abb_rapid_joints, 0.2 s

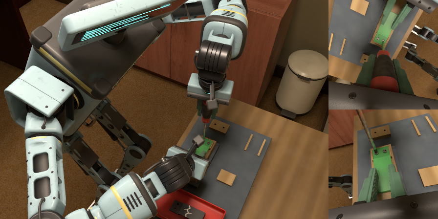R joints 108 55 -77 117 -67 50 -38, 465 -88 931, 2 79 -61, 100 -1 2, 20. L joints 145 8 -87 87 -67 98 3, 455 -28 1050, 0 0 -100, -98 -20 0, 29. Torso joints 341. Base. Camera 652 -632 1821, -31 56 -77, 88 48 0
T_ROB_R: MoveAbsJ [108.3,54.6,-76.5,116.9,-67.0,50.4,-38.1], vmax, fine, tool0;
T_ROB_R: g_MoveTo 19.6;
T_ROB_L: MoveAbsJ [145.0,7.7,-86.7,86.7,-67.3,97.5,2.9], vmax, fine, tool0;
T_ROB_L: g_MoveTo 28.7;
Set_torso [341.0];
Set_base [0.0,0.0,0.0];

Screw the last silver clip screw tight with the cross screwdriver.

T_ROB_R: MoveAbsJ [108.3,54.5,-76.7,116.8,-67.2,50.5,-38.1], vmax, fine, tool0;
T_ROB_L: MoveAbsJ [141.9,7.5,-83.6,86.5,-69.9,99.8,-26.4], vmax, fine, tool0;
T_ROB_L: g_MoveTo 0.0;
Set_base [0.0,0.2,0.0];
